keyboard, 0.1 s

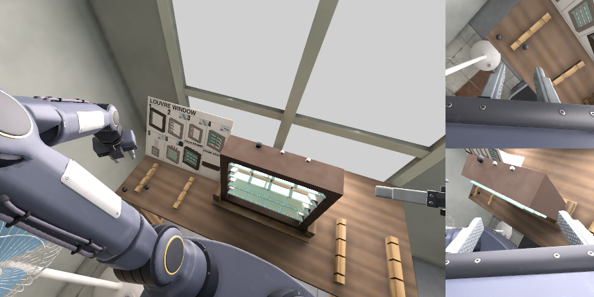R 357 373 179, -50 69 53, 86 48 19, 110. L -342 553 402, -15 98 16, 92 8 37, 42. Base. Camera 819, 0 78 62, 100 0 0

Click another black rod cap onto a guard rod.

L> a10 f17 w1 q4
